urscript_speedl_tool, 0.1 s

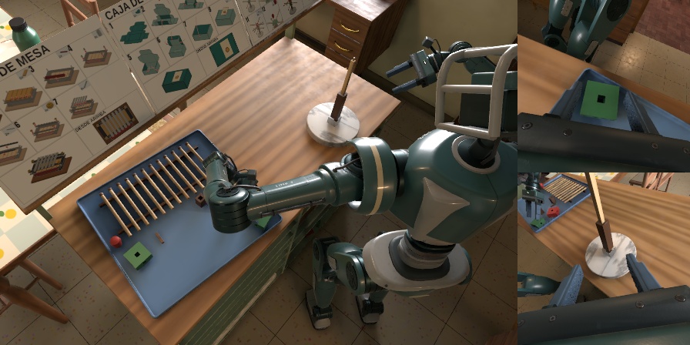R 487 867 925, -82 57 -7, -8 0 100, 67. L 50 1039 521, 65 67 -38, -50 0 -86, 64. Base. Camera 1916, 4 84 54, 100 -4 0

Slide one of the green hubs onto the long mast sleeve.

speedl(in_tool([0.000, 0.000, 0.000, 0.00, 0.00, 0.00]), a=5) # right
rq_move(101) # right
speedl(in_tool([-0.064, 0.009, 0.048, 0.00, 0.00, 0.00]), a=5) # left
rq_move(106) # left
set_base([0.000, 0.000, 0.00])
